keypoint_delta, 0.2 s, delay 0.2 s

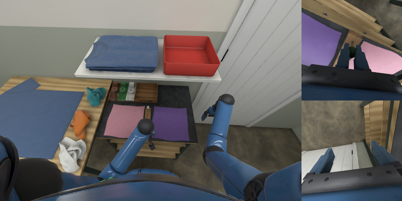R 421 772 392, 0 100 0, -100 0 5, 94. L -29 734 267, -4 98 20, -98 0 -20, 17. Head 3 54. Camera 794, 0 81 58, 100 0 0

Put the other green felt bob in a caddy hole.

R500500500500500500500500500 L499482500505500501496500500 E501500
